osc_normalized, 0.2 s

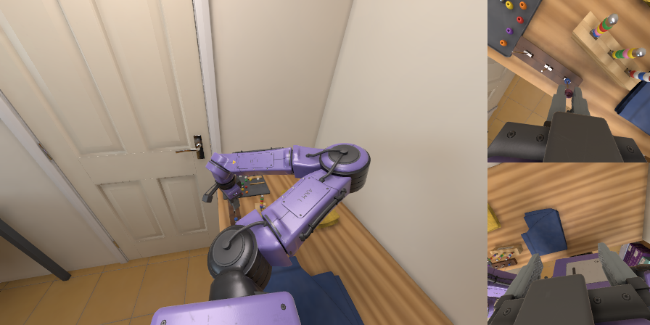R 355 46 496, 0 0 -100, 0 -100 0, 94. L 72 549 139, 20 11 -97, 49 -87 0, 14. Base. Head 84 33. Camera 60 89 635, 9 83 -55, 99 -10 0

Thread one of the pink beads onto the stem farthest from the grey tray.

[0.000, 0.000, 0.000, 0.000, 0.000, 0.000, -1.00, 0.001, 0.000, -0.064, 0.000, 0.000, 0.000, 0.79, 0.000, 0.000, 0.000, 0.000, 0.000]
